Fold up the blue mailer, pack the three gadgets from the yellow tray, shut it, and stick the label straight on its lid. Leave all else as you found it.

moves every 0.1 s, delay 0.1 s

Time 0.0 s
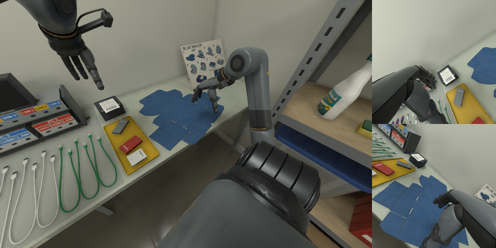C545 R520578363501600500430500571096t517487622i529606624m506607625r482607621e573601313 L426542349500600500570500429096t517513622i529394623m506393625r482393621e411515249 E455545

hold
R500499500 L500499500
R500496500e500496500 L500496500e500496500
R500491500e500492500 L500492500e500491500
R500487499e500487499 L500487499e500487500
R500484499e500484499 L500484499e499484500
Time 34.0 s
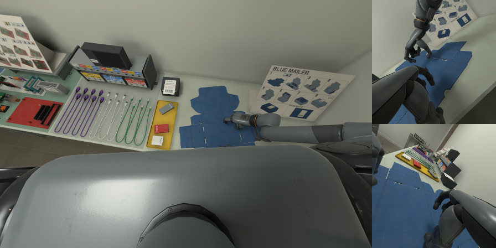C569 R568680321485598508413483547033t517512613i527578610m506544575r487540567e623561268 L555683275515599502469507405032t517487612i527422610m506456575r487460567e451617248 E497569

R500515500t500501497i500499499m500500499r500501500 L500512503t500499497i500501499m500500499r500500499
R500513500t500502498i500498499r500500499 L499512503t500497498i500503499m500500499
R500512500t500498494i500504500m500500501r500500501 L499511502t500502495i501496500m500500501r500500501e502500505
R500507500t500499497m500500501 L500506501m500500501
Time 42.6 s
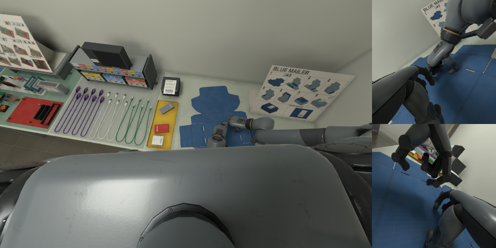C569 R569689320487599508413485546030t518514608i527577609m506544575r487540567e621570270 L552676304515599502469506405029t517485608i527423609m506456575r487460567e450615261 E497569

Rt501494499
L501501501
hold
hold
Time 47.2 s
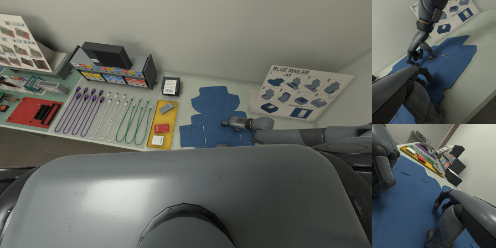C569 R568689321487599508413484546031t517514608i527577609m506544575r487540567e621570270 L555690281515599502469507405029t517485608i527423609m506456575r487460567e455617250 E497569

L500490507t499497499
L500484509
L500480511
L500478516t498496497
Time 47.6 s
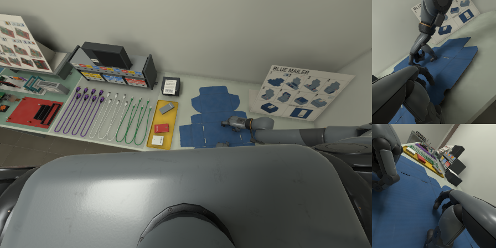C569 R568689321487599508413484546030t517514608i527577609m506544575r487540567e621570270 L555686281515599502469507405030t518486609i527423609m506456575r487460567e453617250 E497569

L500479517t500500499
Rt503493499 L500481520t501502500
L499484523t501502501e496498513
L498490526t501502501
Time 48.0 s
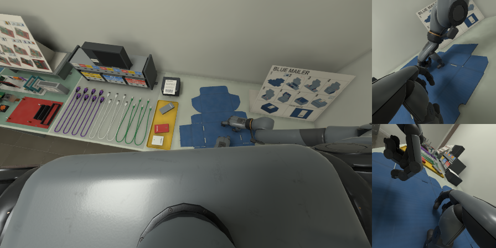C569 R568689320487599508413485546031t517514608i527577609m506544575r487540567e621570270 L554677288515599502469507405027t516483607i527423609m506456575r487460567e451617252 E497569

L498496529
Rt502493499 L499503527
L499508525
L499511522
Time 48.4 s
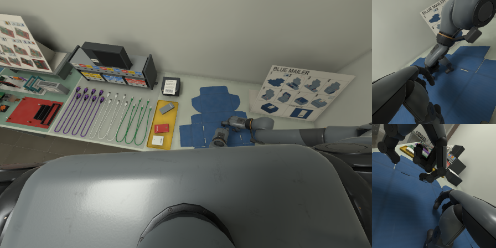C569 R568689320487599508413485546031t517514608i527577609m506544575r487540567e621570270 L553674299515599502469507405029t517485608i527423609m506456575r487460567e450616258 E497569

L499511519
L500507512
hold
hold
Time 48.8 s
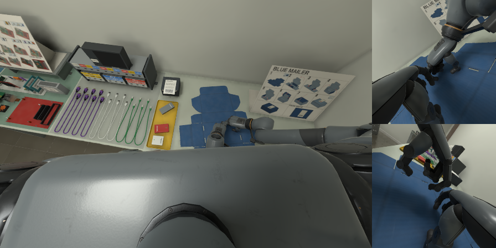C569 R568689320487599508413485546031t517514608i527577609m506544575r487540567e621570270 L552678307515599502469507405029t517485608i527423609m506456575r487460567e451615261 E497569

hold
L506501484e501501496
L510500468500501501500
L513499459
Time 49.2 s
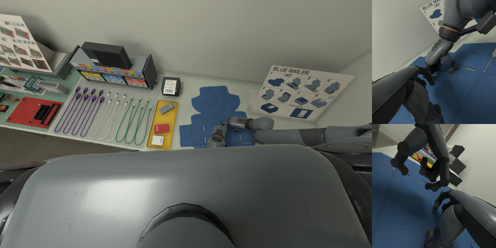C569 R568689320487599508413485547031t517514608i527577609m506544575r487540567e621570269 L553678302515599502469507405029t517485608i527423609m506456575r487460567e451615260 E497569

L514500456500501500500
L513503456500501500500
L511509461500501500500e508501486
L508519474
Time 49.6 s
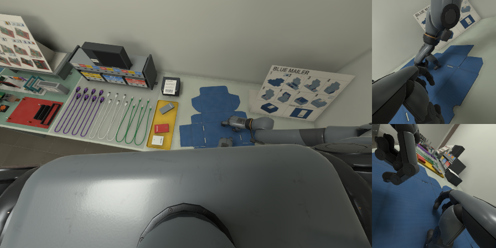C569 R568689320487599508413485546031t517514608i527577609m506544575r487540567e621570270 L558679283515599503467507406029t517485608i527423609m506456575r487460567e454616252 E497569

L505528487
L502527495
L502519499
Rt502492499 L501511501
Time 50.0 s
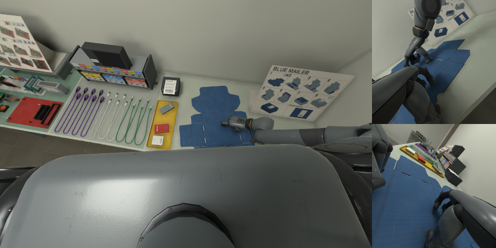C569 R568689320487599508413485546031t517514608i527577609m506544575r487540567e621570270 L559689277515599503467508406029t517485608i527423609m506456575r487460567e458616249 E497569

L501504501
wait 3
R505515494
R505516494
hold
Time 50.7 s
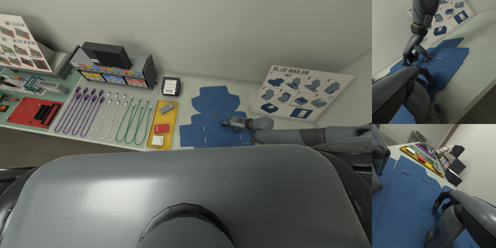C569 R568689320487599508413485547031t517513608i527577609m506544575r487540567e621570270 L559690277515599502467507406028t518484608i527423609m506456575r487460567e459616249 E497569

Lt499501500
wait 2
L501502504
Rt502492499 L501502507
L501502510
L501502511
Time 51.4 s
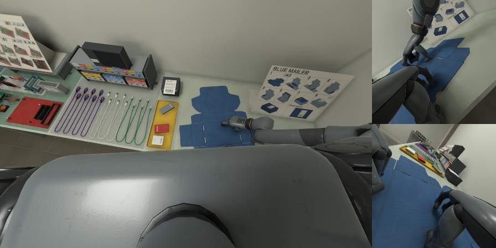C569 R568689321487599508413485547031t517514608i527577609m506544575r487540567e621570270 L559690278515599502467507406029t517485608i527423609m506456575r487460567e459616249 E497569

L501502509
L501502505
hold
L501502503
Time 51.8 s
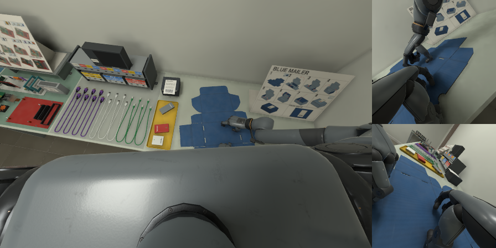C569 R568689321487599508413485547031t517514608i527577609m506544575r487540567e621570270 L559690281515599502467507406029t517485608i527423609m506456575r487460567e459616250 E497569

hold
L501502503
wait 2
L501502504t499499500
hold
L501502505
hold
L500502505
hold
L501502506
Lt498498499
hold
R504517494 Lt498497499
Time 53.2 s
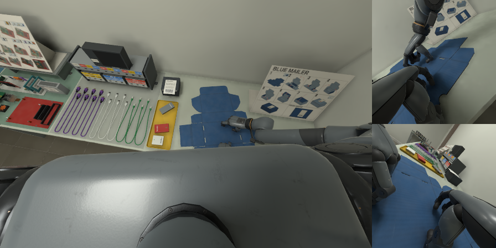C569 R568689321487599508413485546031t517514608i527577609m506544575r487540567e621570270 L559690282515599502467507406030t518486608i527423609m506456575r487460567e459616251 E497569

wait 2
Lt497496499
L501502507
hold
Lt497496498
L500502508t497495498
L500501508
L500500508
L501499507
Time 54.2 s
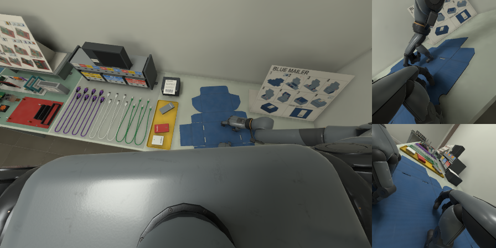C569 R568689321487599508413485546031t516514608i527577609m506544575r487540567e621570271 L559690282515599502467507406030t517486609i527423609m506456575r487460567e459616251 E497569

L501498507t497495497
L501496507
Lt497494497
Rt503491499 L501499508
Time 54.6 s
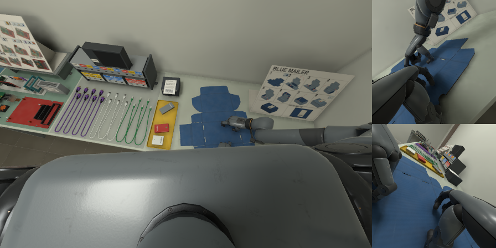C569 R568689321487599508413485546031t516514608i527577609m506544575r487540567e621570271 L559689282516599502467507406029t517485609i527423609m506456575r487460567e458616251 E497569

hold
Rt504491499 Lt497495496
hold
L501498508
L502494509500501500500
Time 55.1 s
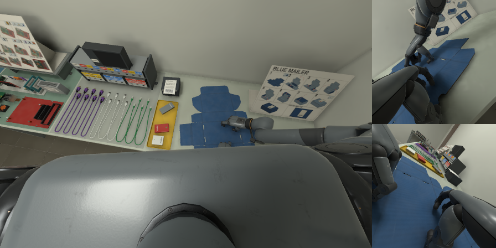C569 R568689321487599508413485546031t516513608i527577609m506544575r487540567e621570271 L559688282515599502467507406029t517485608i527423609m506456575r487460567e458616251 E497569

L502489511
L501485514
R504517493 L501481517t498496496e494500511
Rt505492499 L501478520t499498497e493498519
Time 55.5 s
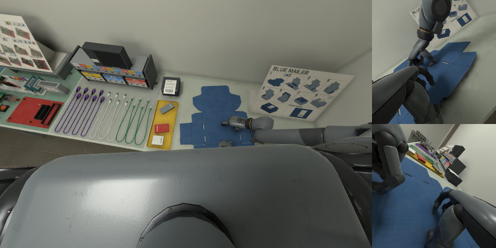C569 R569689321487599508413485546031t516513608i527577609m506544575r487540567e621570271 L558683285516599502467508406025t515481606i527423609m506456575r487460567e456616251 E497569

L498479519t502504501e492498520
L495482521t502505502e490498516
L493487525t502505502
L491493528
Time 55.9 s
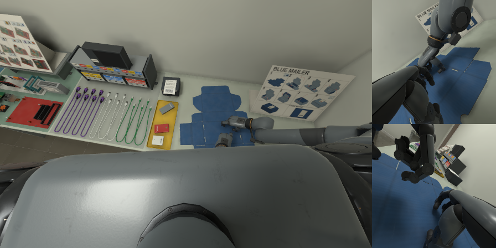C569 R569689321487599508413485546031t517513608i527577609m506544575r487540567e621570270 L556674292516599502466507406027t517483607i527423609m506456575r487460567e452615258 E497569

L491500528
L493506527
L496509524
Rt503492499 L499510521
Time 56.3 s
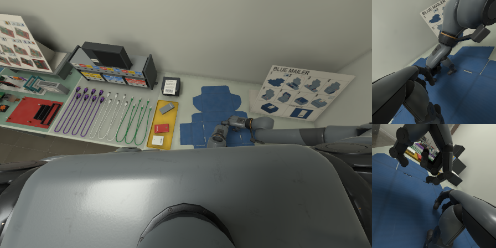C569 R569689321487599508413485546031t517513608i527577609m506544575r487540567e621570270 L552674303516599502466507406029t517485608i527423609m506456575r487460567e449615263 E497569

L501508515
L501505507
hold
hold
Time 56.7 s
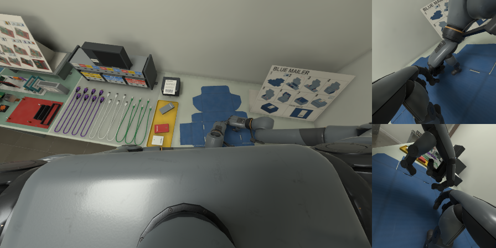C569 R568689321487599508413485546031t517513608i527577609m506544575r487540567e621570270 L552677308516599502466507406029t517485608i527423609m506456575r487460567e450614265 E497569

hold
L506501485500501501500e501501497
L509501469e502503491
L511501460500501500500
L511502458500502500500
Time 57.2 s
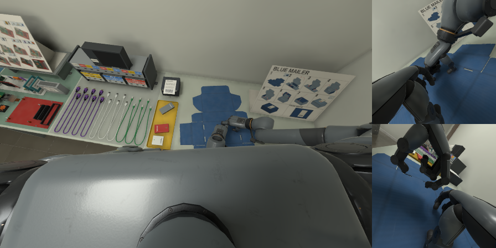C569 R569689321487599508413485546031t517513608i527577609m506544575r487540567e621569270 L553677301515599502465507406029t517485608i527423609m506456575r487460567e450614263 E497569

L511506460
L510512464
L508521476499501500500e509500491
L506527489e510499498
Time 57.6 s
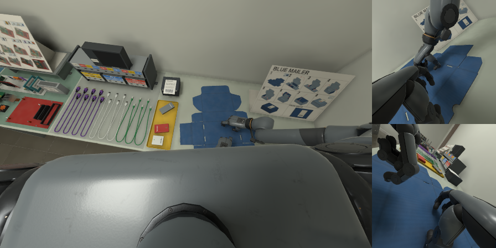C569 R569689321487599508413485546031t517513608i527577609m506544575r487540567e621570270 L557679284515599502464508407029t517485608i527423609m506456575r487460567e453616255 E497569

L503526497
L502519499
L502510501
hold
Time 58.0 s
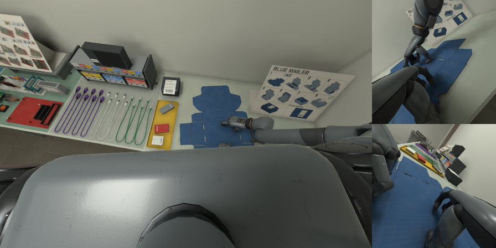C569 R568689321487599508413485546031t517513608i527577609m506544575r487540567e621570270 L558689281515599502463507407029t517485608i527423609m506456575r487460567e456616254 E497569

hold
L501501501
L501501502
L501501505
L501501509
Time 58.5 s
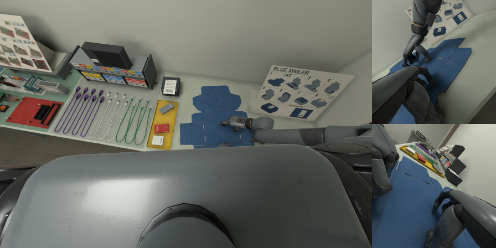C569 R568689321487599508413485546031t517513608i527577609m506544575r487540567e621570270 L558690281516599501463507407029t517485608i527423609m506456575r487460567e457616254 E497569

L501501511
L501501512
hold
L502502506t498496498
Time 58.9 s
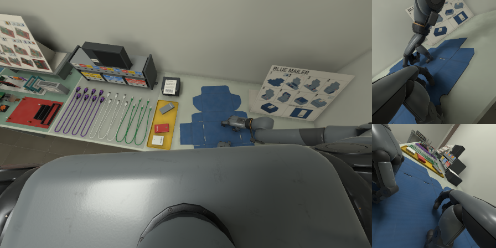C569 R569689321487599508413485546031t516513608i527577609m506544575r487540567e621570271 L558690283516599501463507407032t519488609i527423609m506456575r487460567e457616255 E497569

L502503506t497495498
Rt505492499 Lt497494498
L501502507t497494498
Lt497493497
Lt496493497
Rt506491499 L501502507
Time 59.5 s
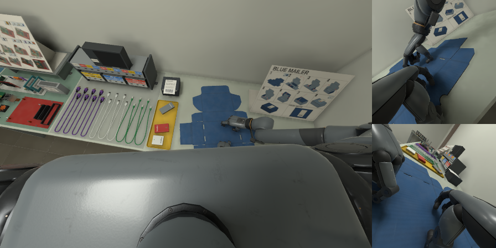C569 R569689321487599508413485546031t516514608i527577609m506544575r487540567e621570271 L558690283516599501463507407031t519487609i527423609m506456575r487460567e457616255 E497569

Lt496493496
hold
Lt496493496
hold
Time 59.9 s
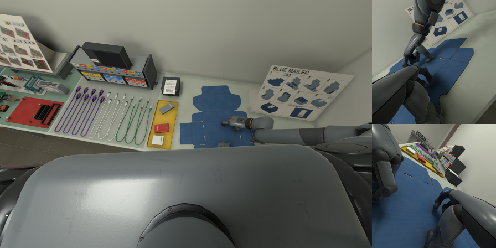C569 R569689321487599509413485546031t516513608i527577609m506544575r487540567e621570271 L558690283516599501463507407029t518485609i527423609m506456575r487460567e456616255 E497569

hold
L502500507
Rt507492499 L502499507t498495496
L503498507
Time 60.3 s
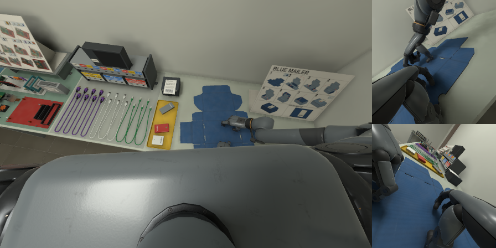C569 R569689321487599509413485546031t516513608i527577609m506544575r487540567e621570271 L558690283516599501463507407028t516484608i527423609m506456575r487460567e456616255 E497569

L503497507
L502496507
L502496507t499496496
L502495507
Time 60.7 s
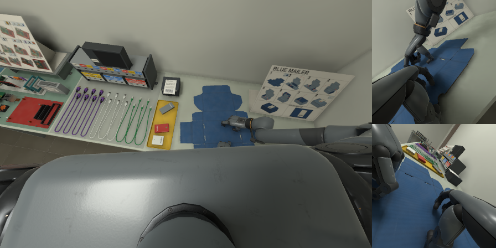C569 R569689321487599509412485546031t516513608i527577609m506544575r487540567e621570271 L558688283516599501463507407028t516484608i527423609m506456575r487460567e456616255 E497569

L502495507t500497496
Lt500497497
Rt507492499
L503500507t500498497
hold
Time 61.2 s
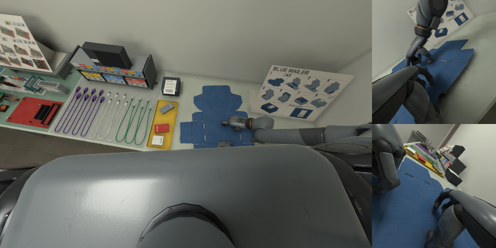C569 R569689321487599508412485546031t516513608i527577609m506544575r487540567e621570271 L558687283516599501463507407027t517483607i527423609m506456575r487460567e455616255 E497569

Lt499499497
Rt508492499 Lt499499498
hold
Lt499499498
Lt499499498
L502499506t499499498
L502497507
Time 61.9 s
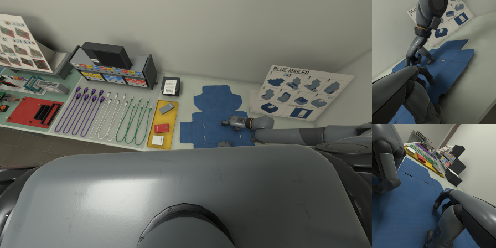C569 R569689321487599508412485546031t517513608i527577609m506544575r487540567e621570271 L558687283516599501463507407028t517484607i527423609m506456575r487460567e455616255 E497569

L501496507t499499498
Rt507492499 L501495507t499499498
L501495508
L501494509
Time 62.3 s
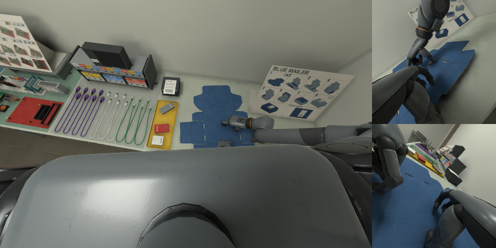C569 R569689321487599508412485546031t517513608i527577609m506544575r487540567e621570271 L558685284516599501463507407028t518484607i527423609m506456575r487460567e454616255 E497569

L501494506t500502500
Rt506492499 L501493505t500503501
L502493507
Rt505492499 L501494510
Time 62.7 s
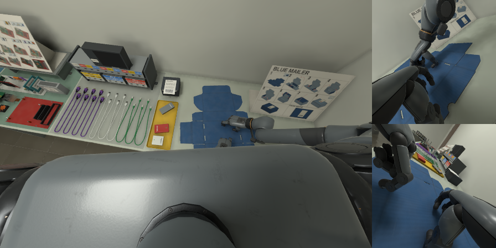C569 R569689321487599508412485546032t518513609i527577609m506544575r487540567e621569270 L557682286516599501463507407028t517484607i527423609m506456575r487460567e454616255 E497569

L501494511
L501495510
L501498506
Rt504492499 L501500503
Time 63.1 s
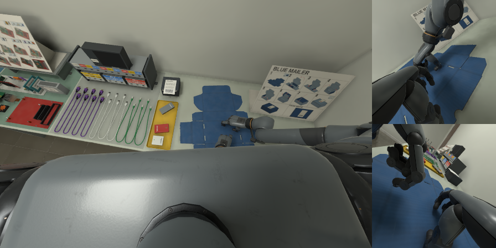C569 R569689321487599508412485546032t518513609i527577609m506544575r487540567e621569270 L557679290516599501463507407029t517485608i527423609m506456575r487460567e453616257 E497569

hold
hold
R497502492500497503500 L491502487500501501500
R490489494500493504500 L482506474
R476486504501485504500 L483516475500501500500
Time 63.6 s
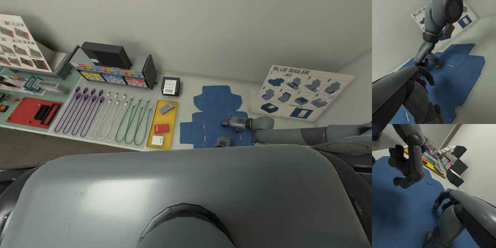C569 R567688318487599506411485543036t520508609i527577609m506544575r487540567e620568270 L554680286515599501462507408029t517485608i527423609m506456575r487460567e450616255 E497569

R464489508501478503500t497505498 L489524483
R459494510500475502500t496508498 L494525492500501500500e502499499
R460497511499474502500 L498520498e505499502
R462498511499474502500t498504499 L501511501
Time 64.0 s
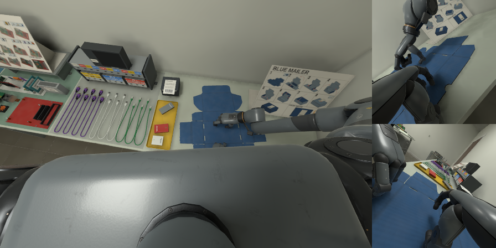C569 R552684322482598502403482513032t519513608i527577609m506544575r487540567e616566284 L550689280515599501461507408029t517485608i527423609m506456575r487460567e447617252 E497569

R465500509500477501500
R476508505500485500500 Lt501500500
R489515502500493500500
R497512501
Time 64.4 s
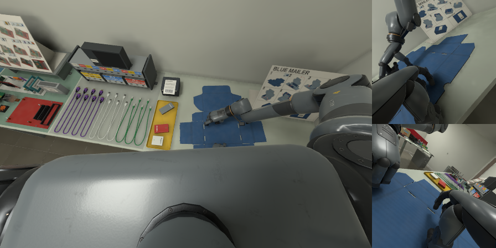C569 R540686324481598496403481485029t517515608i527577609m506544575r487540567e603568299 L550690280515599501461507408029t517485608i527423609m506456575r487460567e448617252 E497569

hold
R501501500500500500500
R500500499
hold
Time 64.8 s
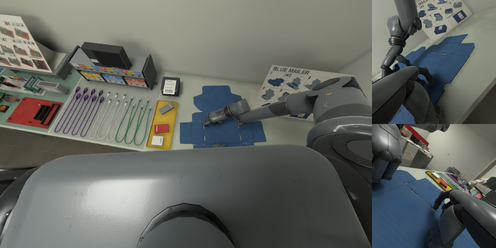C569 R540688325481598496403481484029t517515608i527577609m506544575r487540567e600571300 L550690280515599501461507408028t517484608i527423609m506456575r487460567e447617252 E497569

R500503500 Lt501501500
R500506500 Lt502501501
R500507500
R501508500
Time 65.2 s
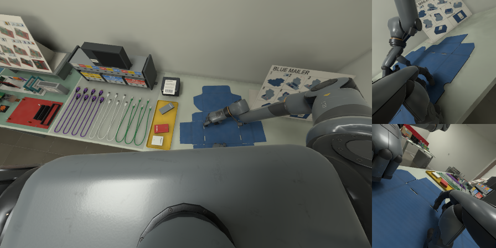C569 R539689325481598496403481484029t518516608i527577609m506544575r487540567e600572300 L550690280515599501461507408028t517484608i527423609m506456575r487460567e447617253 E497569

R500511500
R500512499
R500513497t498498501
R500513495t498497501 L500502501t500502501
